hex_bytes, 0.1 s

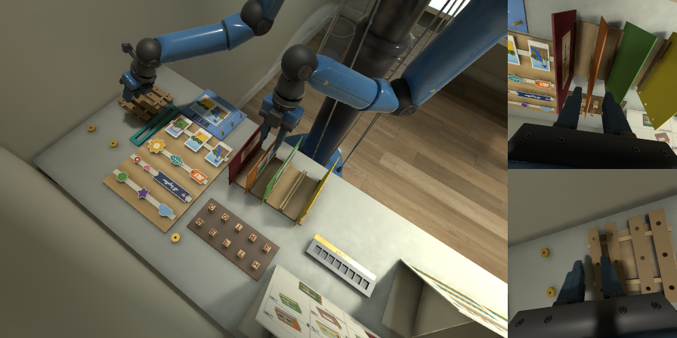R -363 711 630, -52 85 5, 56 29 78, 27. L 93 593 394, -14 96 -23, 84 -1 -55, 34. Base. Camera 788, 7 89 46, 100 -8 0

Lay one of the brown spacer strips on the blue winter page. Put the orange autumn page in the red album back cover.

8007DF8207137387ABB6F800800800800800800A38800800800
